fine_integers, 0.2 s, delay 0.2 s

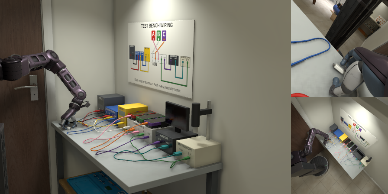R 217 -422 -2, -7 -4 -100, -52 86 0, 21, tips 14 15 91, 14 62 91, 5 36 63, -8 34 56, -18 33 50. Base. Camera -1605 -379 523, 95 -25 -19, -25 -97 0
21735,-42250,-240,8233,-29515,377,2111,1361,1550,9050,1363,6202,9128,504,3640,6255,-844,3412,5558,-1820,3318,5009,0,0,0

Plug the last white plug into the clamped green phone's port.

21718,-41977,487,8238,-29514,380,0,1580,3902,8272,1726,4047,8216,504,3643,5936,-843,3412,5217,-1720,3318,4809,-15,-11,-3
